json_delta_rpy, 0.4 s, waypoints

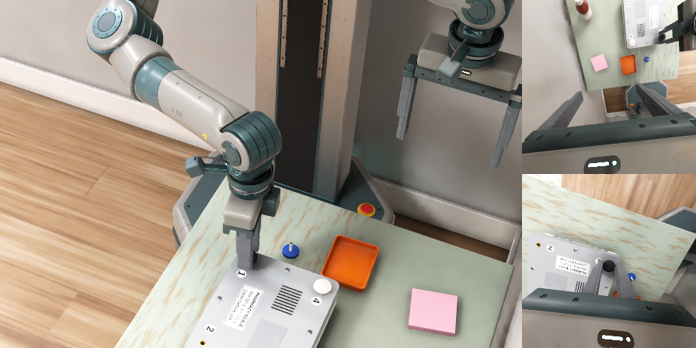R 610 168 82, 0 -1 -100, -99 -14 0, 29. L 483 429 331, 0 0 -100, 0 -100 0, 128. Camera 1423 528 1212, -63 -27 -73, -40 91 2

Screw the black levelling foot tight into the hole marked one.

{"right": {"position": {"x": 0.0, "y": 0.1, "z": -0.4}, "rotation": {"roll": 0.5, "pitch": 0.2, "yaw": 41.7}, "grip": 0.32}, "left": {"position": {"x": 0.0, "y": -0.1, "z": 0.1}, "rotation": {"roll": 0.1, "pitch": -0.1, "yaw": 0.0}}}
